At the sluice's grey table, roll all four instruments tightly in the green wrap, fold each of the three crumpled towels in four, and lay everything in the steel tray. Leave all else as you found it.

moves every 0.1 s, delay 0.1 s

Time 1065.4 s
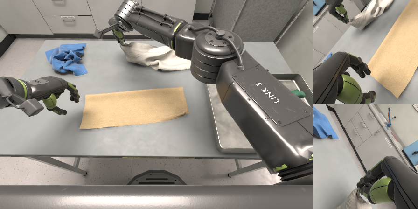C558 R463606396500597525443479580000t515543623i525547625m506544624r490543556l478541551e534555313 L432604314500600500465500406035t515478624i524428626m507428625r490460566l479461560e369550239 E500558

R485517494
R491512494
R496507495
R500502497
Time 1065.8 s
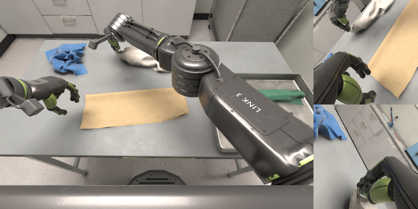C558 R457613394500597526443479580000t515543623i525547625m506544624r490543556l478541551e523560308 L433604314500600500465500406035t515478624i524428626m507428625r490460566l479461560e370550239 E500558

hold
hold
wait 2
R500500498500500501500
R499501497500500503500
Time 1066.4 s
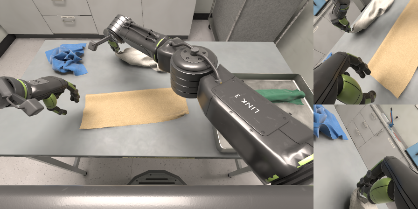C558 R456613394500597526443479580000t515543623i525547625m506544624r490543556l478541551e523560308 L432604314500600500465500406035t515478624i524428626m507428625r490460566l479461560e369550239 E500558

R498504495501500506500e513509506
R499506493501500508500e521512508
R499508491500500510500
R498509490500500511500
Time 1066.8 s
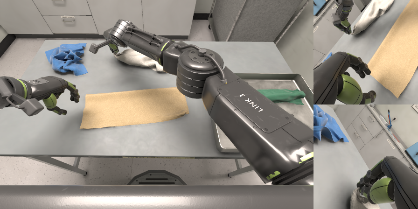C558 R455616393493596526445474580000t515543623i525547625m506544624r490543556l478541551e528563310 L433604314500600500465500406035t515478624i524428626m507428625r490460566l479461560e369550239 E500558

R498509490500500510500
R498508491500499509500
R498505493500499506500
R500503496500500504500
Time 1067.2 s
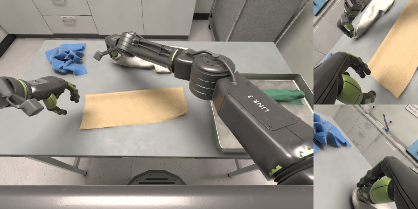C558 R453620389479594526449466579000t515543623i525547625m506544624r490543556l478541551e536568311 L432604314500600500465500406035t515478624i524428626m507428625r490460566l479461560e369550239 E500558

R500500497
hold
hold
hold
